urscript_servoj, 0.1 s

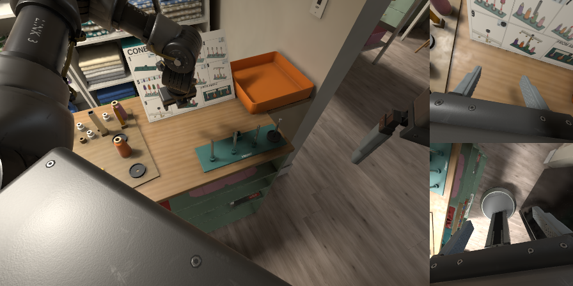R joints 132 24 -91 130 -75 39 -160, 363 -136 1269, 0 0 -100, 0 -100 0, 110. L joints 109 40 -133 115 -74 -22 39, 516 418 1023, 28 39 -88, 83 -56 1, 72. Torso joints 839. Base. Head 29 54. Camera 114 36 1525, 51 29 -81, 49 -87 0
servoj([2.2998, 0.4198, -1.5941, 2.2635, -1.3166, 0.6808, -2.7855]) # right
rq_move(0) # right
servoj([1.9090, 0.6969, -2.3171, 2.0063, -1.2894, -0.3814, 0.6753]) # left
rq_move(88) # left
set_torso([0.839])
set_base([0.000, 0.000, 0.0000])
set_head([0.5112, 0.9465])

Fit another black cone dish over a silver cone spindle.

servoj([2.3006, 0.4201, -1.5938, 2.2647, -1.3168, 0.6811, -2.7848]) # right
servoj([1.9340, 0.8781, -2.3664, 2.0879, -1.3046, -0.4515, 0.6449]) # left
set_base([0.000, 0.000, -0.0005])
